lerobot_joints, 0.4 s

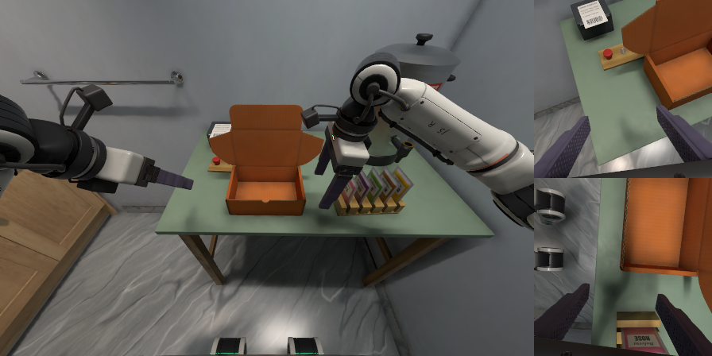R joints 75 35 -61 105 -98 108 -21, 456 -143 140, 6 7 -100, 100 -8 5, 100. L joints 41 51 -19 137 -118 106 39, 441 236 182, 54 -14 -83, -26 -97 0, 100. Torso joints 296. Base. Head 0 46. Camera 151 0 487, 70 0 -72, 0 -100 0
{"right_j1.pos": 75.2, "right_j2.pos": 35.0, "right_j3.pos": -60.6, "right_j4.pos": 104.9, "right_j5.pos": -98.3, "right_j6.pos": 107.9, "right_j7.pos": -20.8, "right_grip.pos": 78, "left_j1.pos": 41.3, "left_j2.pos": 51.0, "left_j3.pos": -18.6, "left_j4.pos": 137.4, "left_j5.pos": -117.6, "left_j6.pos": 106.1, "left_j7.pos": 39.1, "left_grip.pos": 78, "t1.pos": 296.4, "forward.pos": 0.0, "left.pos": 0.0, "turn_left.pos": 0.0, "pan.pos": 0.0, "tilt.pos": 45.9}

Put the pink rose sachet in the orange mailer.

{"right_j1.pos": 93.6, "right_j2.pos": 26.2, "right_j3.pos": -86.7, "right_j4.pos": 90.3, "right_j5.pos": -98.3, "right_j6.pos": 113.0, "right_j7.pos": -28.5, "right_grip.pos": 78, "left_j1.pos": 40.9, "left_j2.pos": 51.1, "left_j3.pos": -18.5, "left_j4.pos": 137.4, "left_j5.pos": -117.7, "left_j6.pos": 105.7, "left_j7.pos": 39.0, "left_grip.pos": 78, "t1.pos": 297.8, "forward.pos": -0.1, "left.pos": 0.0, "turn_left.pos": 0.0, "pan.pos": 0.0, "tilt.pos": 45.9}
